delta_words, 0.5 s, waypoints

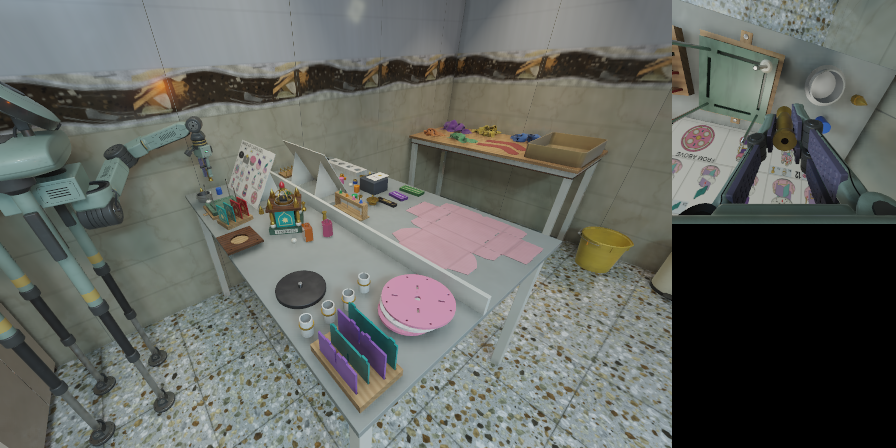R -686 489 1395, 1 100 1, -79 0 61, 18. Base. Camera 663, -2 51 86, 100 4 0

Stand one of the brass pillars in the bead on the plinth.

R left 9 up 19 near 68 tipaway 0 close 8
